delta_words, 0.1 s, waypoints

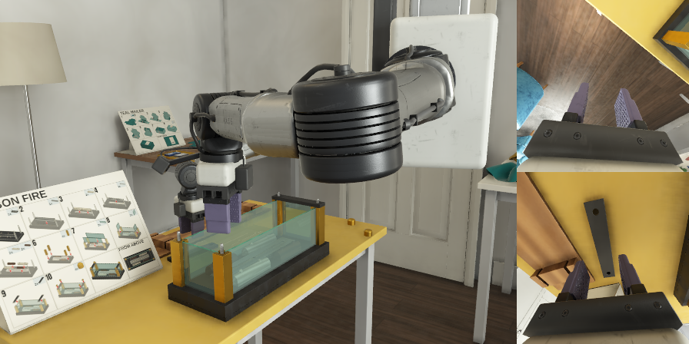R -210 496 1364, 0 100 0, 68 0 -73, 48. L -63 260 765, 0 100 0, 28 0 96, 44. Base. Camera 1369, -1 23 97, 100 3 0

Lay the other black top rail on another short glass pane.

R right 1 down 39 near 1 tipaway 0 L right 0 tipaway 0 B500500500
